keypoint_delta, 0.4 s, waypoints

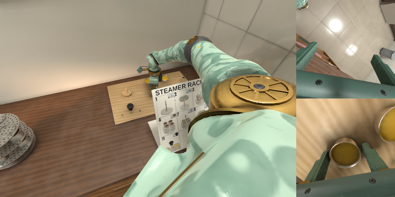R 35 573 632, 1 100 -1, 4 1 100, 66. L -372 280 -64, -13 86 -50, -56 -48 -68, 110. Base. Head -53 46. Camera 608, 0 72 70, 100 0 0

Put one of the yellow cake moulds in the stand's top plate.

R500500500501501517499500485 L500500500 B500500500
